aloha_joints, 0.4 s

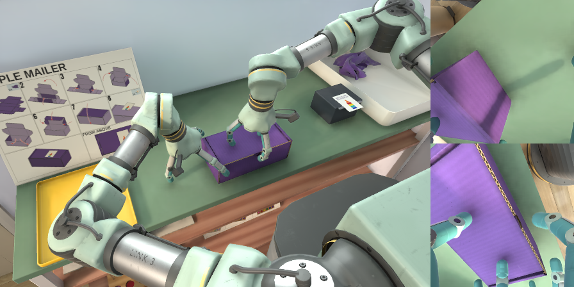R joints 106 9 -109 100 -106 84 121, 469 16 97, 9 0 -100, -52 85 -4, 87, tips 0 -52 147, 44 26 147, -45 26 147. L joints 65 42 -62 100 -126 104 110, 505 162 49, 0 -38 -93, 0 93 -38, 142, tips 0 95 138, 83 -48 138, -82 -47 138. Torso joints 317. Base. Camera 22 337 665, 62 -29 -73, -42 -91 0
[1.139, 0.740, -1.074, 1.752, -2.192, 1.816, 1.921, 1.00, 0.000, 0.095, 0.138, 0.083, -0.048, 0.138, -0.082, -0.047, 0.138, 1.858, 0.166, -1.904, 1.745, -1.850, 1.473, 2.119, 0.61, 0.000, -0.052, 0.147, 0.044, 0.026, 0.147, -0.045, 0.026, 0.147, 0.317, 0.000, 0.000, 0.000]

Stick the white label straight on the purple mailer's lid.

[1.135, 0.761, -1.071, 1.750, -2.182, 1.813, 1.900, 1.00, 0.000, 0.095, 0.138, 0.082, -0.048, 0.138, -0.083, -0.047, 0.138, 1.879, 0.166, -1.895, 1.737, -1.828, 1.487, 2.074, 0.58, 0.000, -0.048, 0.147, 0.041, 0.024, 0.147, -0.042, 0.024, 0.147, 0.317, 0.000, 0.000, 0.000]
